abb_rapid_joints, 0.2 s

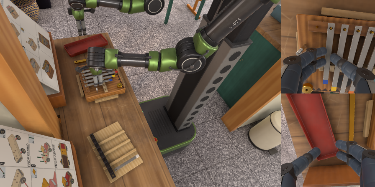R joints 7 10 90 -40 -94 -103, 527 -345 146, -1 0 -100, -1 100 0, 28, tips 0 -23 145, 12 22 147, -12 22 147. L joints -23 16 70 38 -72 106, 522 -39 71, 0 0 -100, 1 -100 0, 5, tips 0 12 145, 12 -11 147, -12 -10 147. Torso joints 814. Base. Camera 618 556 808, -30 -51 -81, -92 36 12
T_ROB_R: MoveAbsJ [6.7,10.3,90.5,-39.8,-93.8,-102.7], vmax, fine, tool0;
T_ROB_R: g_MoveTo 28.2;
T_ROB_R: Set_thumb [0.0,-23.0,145.3];
T_ROB_R: Set_index [11.5,22.1,146.7];
T_ROB_R: Set_middle [-11.5,22.4,146.6];
T_ROB_L: MoveAbsJ [-23.1,15.9,70.3,38.5,-71.9,106.2], vmax, fine, tool0;
T_ROB_L: g_MoveTo 5.1;
T_ROB_L: Set_thumb [0.0,11.8,145.4];
T_ROB_L: Set_index [11.5,-10.6,146.6];
T_ROB_L: Set_middle [-11.5,-10.2,146.6];
Set_torso [814.3];
Set_base [0.0,0.0,0.0];

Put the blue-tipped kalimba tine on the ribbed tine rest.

T_ROB_R: g_MoveTo 28.6;
T_ROB_R: Set_thumb [0.0,-22.9,145.2];
T_ROB_R: Set_index [11.5,22.2,146.6];
T_ROB_R: Set_middle [-11.5,23.1,146.5];
T_ROB_L: MoveAbsJ [-23.1,15.9,70.2,38.5,-71.8,106.1], vmax, fine, tool0;
T_ROB_L: g_MoveTo 0.0;
T_ROB_L: Set_thumb [0.0,7.3,145.4];
T_ROB_L: Set_index [11.5,-6.1,146.6];
T_ROB_L: Set_middle [-11.5,-5.7,146.6];
Set_base [0.0,-0.1,0.0];
